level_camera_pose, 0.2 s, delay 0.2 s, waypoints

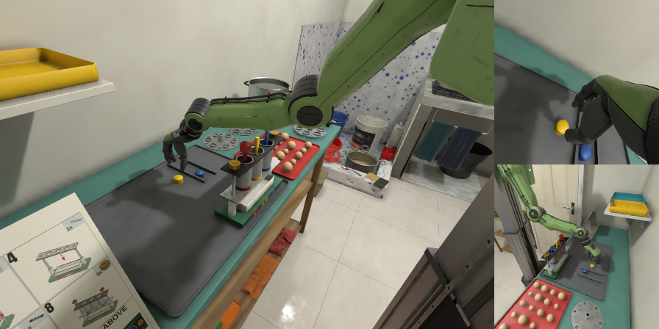R -189 465 697, 0 100 0, -74 0 67, 43, tips 15 18 124, 24 76 126, 6 76 125, -10 41 66. Base. Camera 545, 4 55 84, 100 -7 0
R453616424500600500426500567043t500500500i500500500m500500500r500500500 B500500500

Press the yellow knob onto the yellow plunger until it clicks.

R453622424500600500425500566043
